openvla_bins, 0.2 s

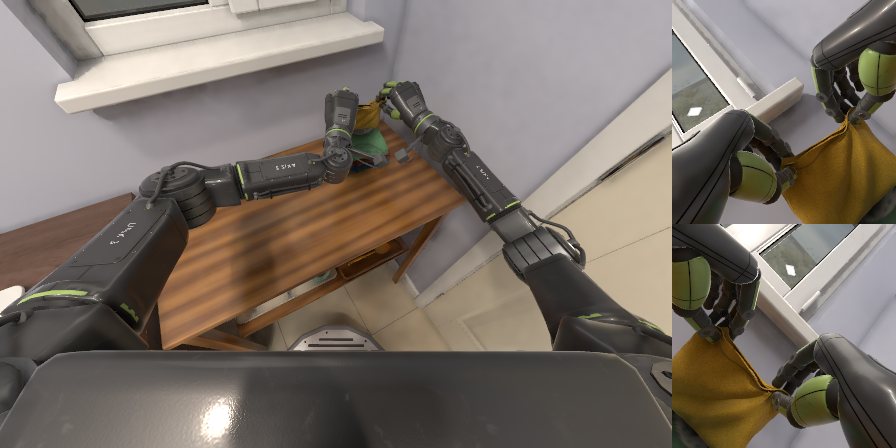R 127 -335 633, -39 -42 82, -37 -75 -55, 1, tips 15 40 123, 21 57 126, 4 56 125, -12 51 121, -27 53 109. L 28 -311 616, -1 -49 87, -17 86 48, 0, tips 16 -42 123, 22 -57 125, 4 -56 125, -12 -51 122, -28 -53 109. Base. Head 0 57. Camera 522, 0 -54 -84

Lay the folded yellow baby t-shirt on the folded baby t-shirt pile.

130 137 130 127 127 127 0 128 128 128 128 128 128 128 128 128 128 128 128 128 128 128 129 138 131 124 129 127 0 128 128 128 128 128 128 128 128 128 128 128 128 128 128 128 128 128 128 128 128
